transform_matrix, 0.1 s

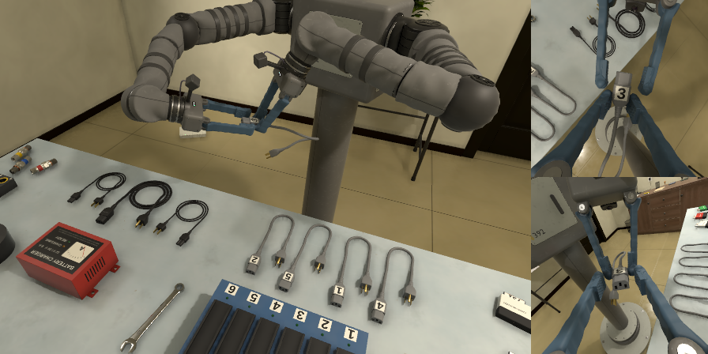R 466 -4 257, -79 55 -28, 60 78 -17, 48. L 437 19 251, 28 -37 -89, -61 -78 14, 24. Camera 1011 527 667, -60 -51 -61, -66 75 3
right matrix: -0.125 0.603 -0.788 0.466 0.303 0.780 0.548 -0.004 0.945 -0.170 -0.280 0.257; gripper: 0.048
left matrix: 0.745 -0.607 0.276 0.437 -0.498 -0.782 -0.374 0.019 0.443 0.141 -0.885 0.251; gripper: 0.024

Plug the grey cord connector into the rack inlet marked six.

right matrix: -0.125 0.602 -0.788 0.473 0.303 0.780 0.548 -0.009 0.945 -0.170 -0.280 0.260
left matrix: 0.746 -0.607 0.275 0.437 -0.498 -0.782 -0.374 0.019 0.442 0.142 -0.886 0.252; gripper: 0.000
